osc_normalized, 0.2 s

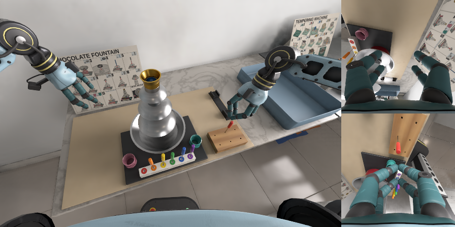R 418 -262 215, -16 28 -95, -87 -49 0, 0, tips 18 -7 131, 19 7 131, -19 6 132, -19 -7 131. L 483 279 279, 11 -23 -97, 91 42 0, 65, tips 18 40 131, 19 -41 131, -19 -40 131, -19 40 131. Base. Head -3 54. Camera 126 -3 639, 59 -3 -81, -5 -100 0

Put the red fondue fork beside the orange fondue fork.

[0.025, -0.046, -0.102, 0.000, 0.001, -0.007, 0.55, 0.000, -0.076, 0.005, 0.000, 0.078, 0.007, 0.000, 0.090, 0.006, 0.000, -0.091, 0.006, 0.000, 0.000, 0.000, 0.000, 0.000, 0.000, -0.16, 0.000, 0.000, 0.000, 0.000, 0.000, 0.000, 0.000, 0.000, 0.000, 0.000, 0.000, 0.000, 0.000, 0.000, 0.000, 0.000, 0.000]
